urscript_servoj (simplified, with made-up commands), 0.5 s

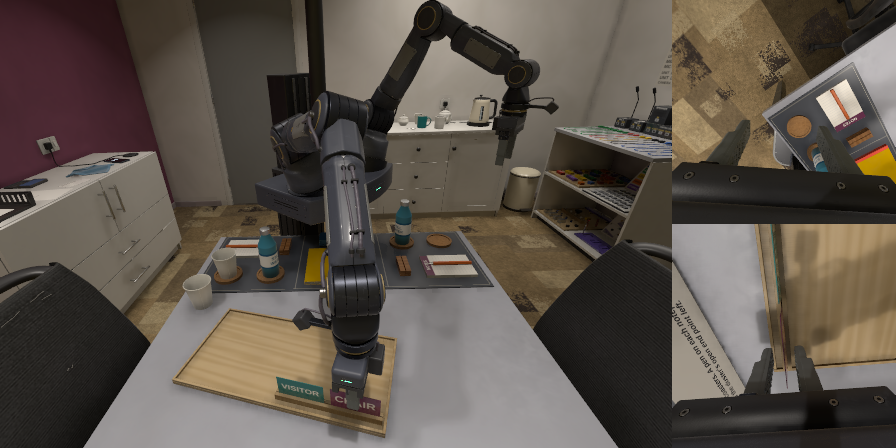R joints 21 66 -38 54 22 54 109, 526 -535 74, 0 0 -100, -42 91 0, 24. L joints -21 34 -23 85 -8 63 6, 519 202 311, 0 0 -100, 0 -100 0, 76. Torso joints 589. Base. Camera 736 -811 581, -58 67 -46, 76 64 -3
right: servoj([0.3676, 1.1522, -0.6593, 0.9466, 0.3866, 0.9480, 1.8977])
right: rq_move(200)
left: servoj([-0.3708, 0.5994, -0.3951, 1.4917, -0.1480, 1.1005, 0.1073])
left: rq_move(79)
set_torso([0.589])
set_base([0.000, 0.000, 0.0000])

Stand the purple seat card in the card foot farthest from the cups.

right: servoj([0.3844, 1.1859, -0.6503, 0.9323, 0.3934, 0.9244, 1.8956])
set_base([0.000, 0.000, 0.0005])
